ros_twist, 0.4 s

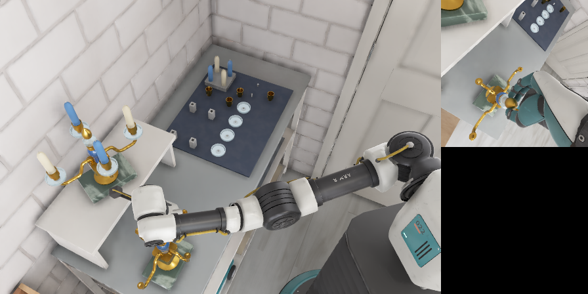R 634 -266 253, 25 32 -92, -55 -74 -40, 20, tips 15 29 124, 24 63 125, 6 64 125, -10 42 57, -22 41 51. Base. Camera 565 196 1272, -14 -56 -82, -97 25 -1

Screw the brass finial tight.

twist: {linear: {x: -0.003, y: 0.000, z: -0.002}, angular: {x: 0.00, y: 0.00, z: 0.00}}
gripper: {position: 0.017}
thumb: {thumb_x: -0.003, thumb_y: -0.019, thumb_z: 0.005}
index: {index_x: 0.002, index_y: 0.009, index_z: 0.002}
middle: {middle_x: 0.000, middle_y: 0.013, middle_z: 0.004}
ring: {ring_x: 0.001, ring_y: 0.003, ring_z: -0.003}
little: {little_x: -0.001, little_y: 0.002, little_z: -0.002}
cmd_vel: {linear: {x: 0.000, y: 0.000}, angular: {z: 0.000}}
